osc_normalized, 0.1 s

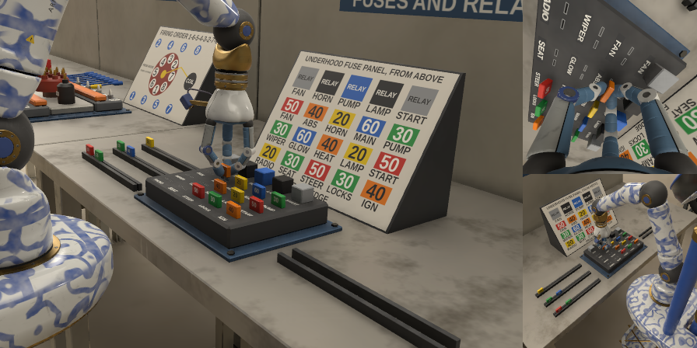R 462 18 948, -5 -1 -100, 100 -1 -5, 4, tips 0 -13 146, 6 6 143, -6 6 143. Base. Camera -113 -846 1258, 58 76 -29, 80 -60 3

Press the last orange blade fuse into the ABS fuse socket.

[0.000, 0.000, 0.000, 0.000, 0.000, 0.000, 1.00, 0.000, 0.008, -0.007, -0.008, -0.007, -0.010, 0.012, -0.007, -0.011, 0.000, 0.000, 0.000]
